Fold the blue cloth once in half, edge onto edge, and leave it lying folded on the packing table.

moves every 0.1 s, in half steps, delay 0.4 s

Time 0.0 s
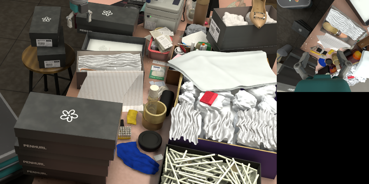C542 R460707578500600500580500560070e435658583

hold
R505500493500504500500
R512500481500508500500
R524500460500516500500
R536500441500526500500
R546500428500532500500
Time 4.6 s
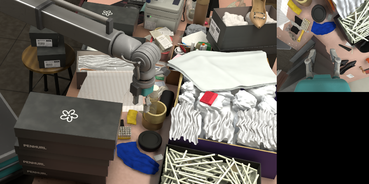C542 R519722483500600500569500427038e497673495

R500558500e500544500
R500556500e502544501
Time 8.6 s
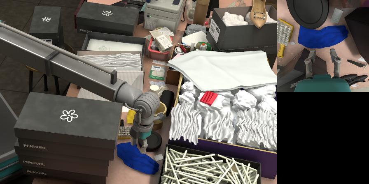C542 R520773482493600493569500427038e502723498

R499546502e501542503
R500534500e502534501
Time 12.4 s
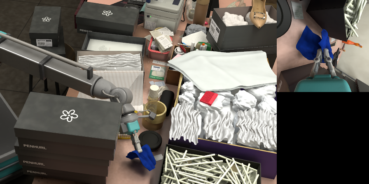C542 R520764476537553424528415454002e480738523

R499460497479502489500
R500472500485500494500
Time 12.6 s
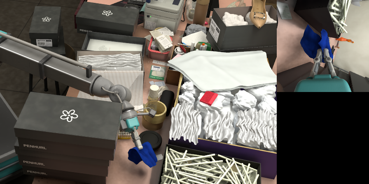C542 R521758475539541418520409464002e479738525

R500486500493500497500
R500494500
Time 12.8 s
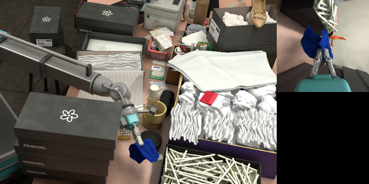C542 R521753475540531414515405472002e478738527

R500498500498500499500
hold
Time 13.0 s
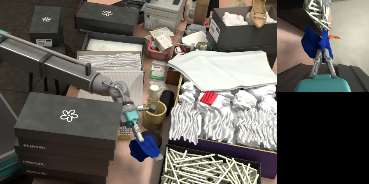C542 R521751474540527413513404476002e478738528

hold
hold
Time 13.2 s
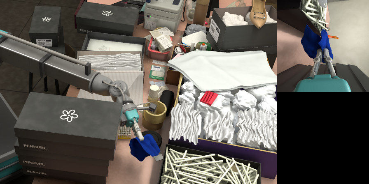C542 R521750475541526412513403477002e478738528

hold
hold
hold
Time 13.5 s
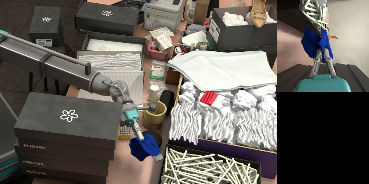C542 R521750475541526412513403477002e478738528

R500502500
R500510500e498512499
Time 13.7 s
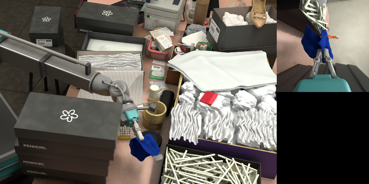C542 R521750475541526412513403477002e478738528

R500526500e498526499
R500542500e498538499
R500554500e499544497
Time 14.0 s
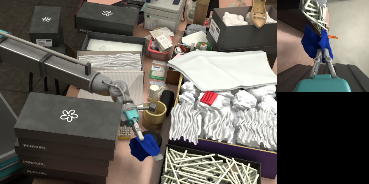C542 R521750475541526412513403477002e478738528

R498556499500500500500e499544497
R498552499e499544497
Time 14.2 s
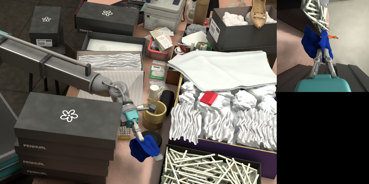C542 R521753475541526412513403478002e478740528

R500546500e500544500
R502534501e499540502
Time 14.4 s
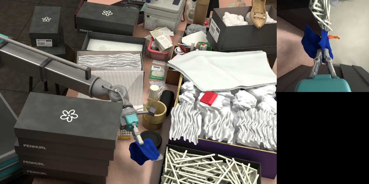C542 R521760474541527413513404476002e478745528

R500516500
hold
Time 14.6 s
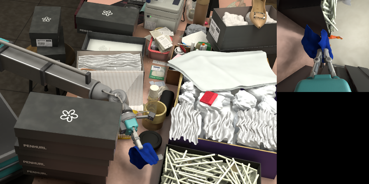C542 R521765474540527413513404476002e478750528

hold
hold
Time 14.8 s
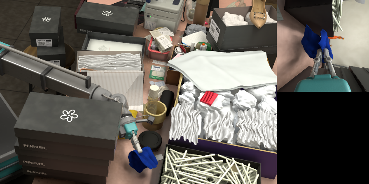C542 R521769474541526412513403477002e478755528

hold
R498504506502500501500
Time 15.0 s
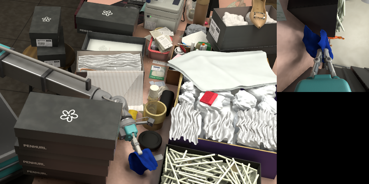C542 R521768474541526412513403477002e478756528

R496510509506500502500
R494518515511500505500
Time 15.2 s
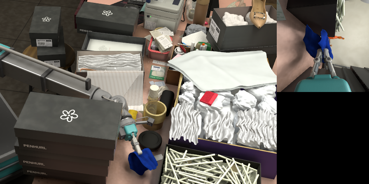C542 R521768474541526412513403477002e478756528

R491526516515500506500
R490532519518500510500
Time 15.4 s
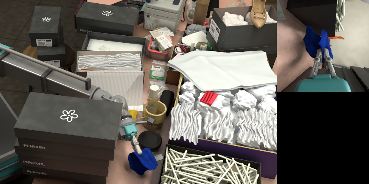C542 R520769475541527413513404477002e478756528

R489536521519500510500
R491534520519502510500
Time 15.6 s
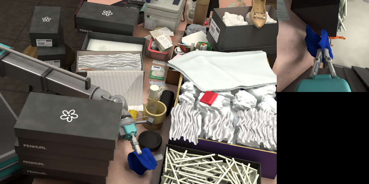C542 R520771476540531414515405473002e477756529

R492532518519502510500
R494530515518500508500
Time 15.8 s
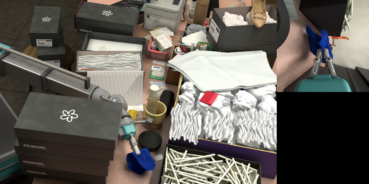C542 R518775479539540417519408465002e477756530

R493524512515500506500
R494518508510500507500
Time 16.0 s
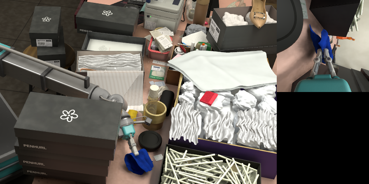C542 R517779481536547420522412458002e477756531

R498512506507500505500
hold
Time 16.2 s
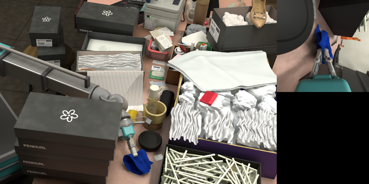C542 R517782483535553423524415453002e477756531

hold
hold
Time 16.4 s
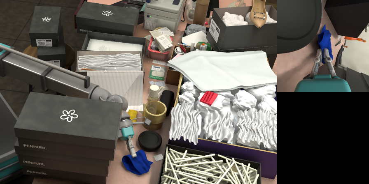C542 R516783483534556424526417450002e477756531

R500498500499500497514
R498494499497500497500
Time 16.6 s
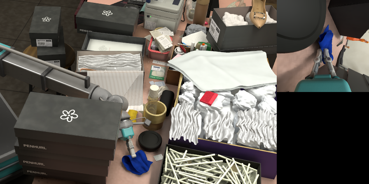C542 R516784484533557425527418449002e477756531

R497492501494500498500
R497490503493500497500
R495488507493500497500
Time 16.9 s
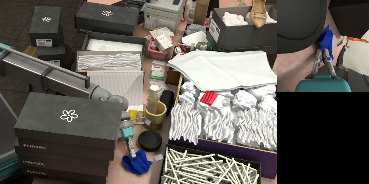C542 R516783484534557425526418450005e477756531

R493486512491500496500
R491484516490500493500
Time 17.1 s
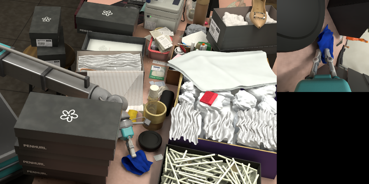C542 R516783484534555424526417451015e476756531

R489480515488500493524
R490476513486500492500
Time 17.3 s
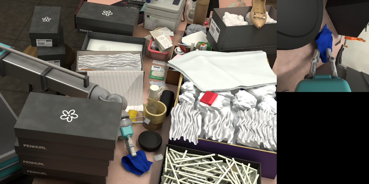C542 R515781484535552422524415454016e475756532

R492474509484500491500
R493472506483500493500
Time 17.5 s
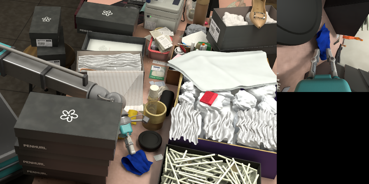C542 R514780486536549421523413456016e474756535

R496474505485500494500
R498484504491500496500
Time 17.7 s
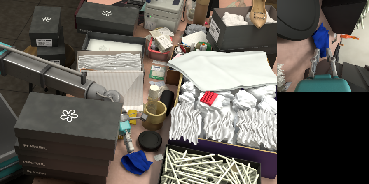C542 R513776488538543418519410462024e472756537

hold
hold
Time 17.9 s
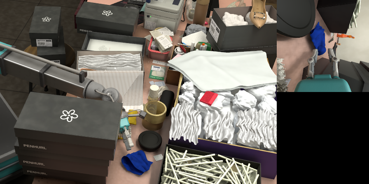C542 R512774488538538416518408466035e470756539

hold
R500496500
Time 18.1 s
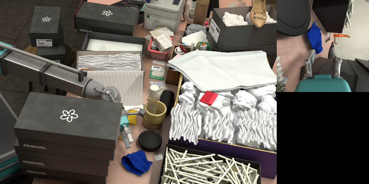C542 R512772489539534415516406470040e470756540

R500484500e498484499
R500468500e498468499
R500452500e498460499
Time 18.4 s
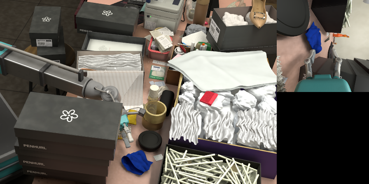C542 R512772489539534415516406470040e470756540

R500444500e497456501
R500442500e497456501
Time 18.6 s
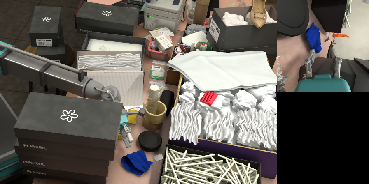C542 R512770489539534414516406470040e470754540

R500448500e497456501
R500452500e498456499
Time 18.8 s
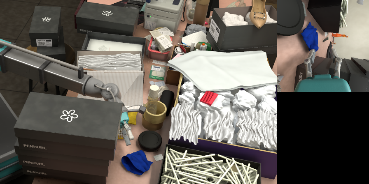C542 R512766488539534414516406470040e470750540

R500460500e499456497
R500474500e499470497
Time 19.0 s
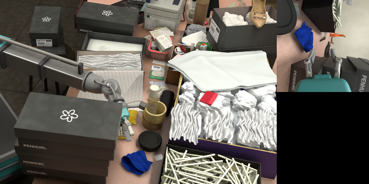C542 R512760488539532414515405471040e470745540

hold
hold
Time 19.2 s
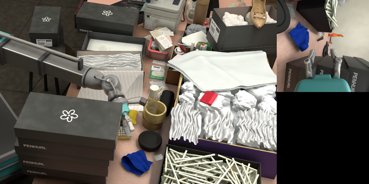C542 R512754488539533414515406471040e470739540

hold
hold
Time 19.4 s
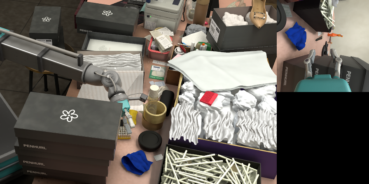C542 R512752488539534415516406470040e470736540

hold
hold
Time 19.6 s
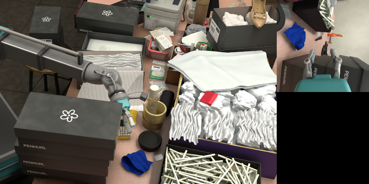C542 R512752488539534415516406470040e470736540

hold
hold
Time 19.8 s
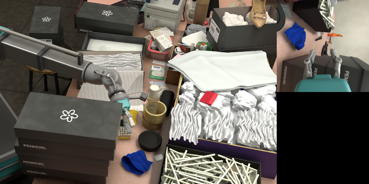C542 R512752488539534415516406470041e470736540

hold
hold
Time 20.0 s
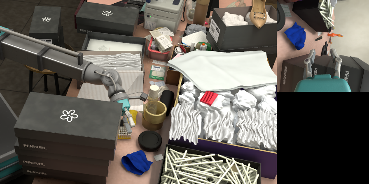C542 R512752488539534414516406470041e470736540

hold
hold
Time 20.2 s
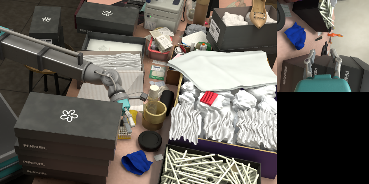C542 R512752488539534414516406470041e470736540

hold
hold
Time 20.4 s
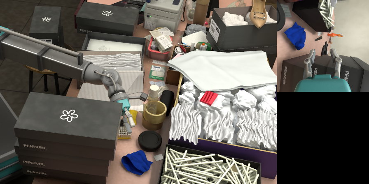C542 R512752488539534414516406470041e470736540

done
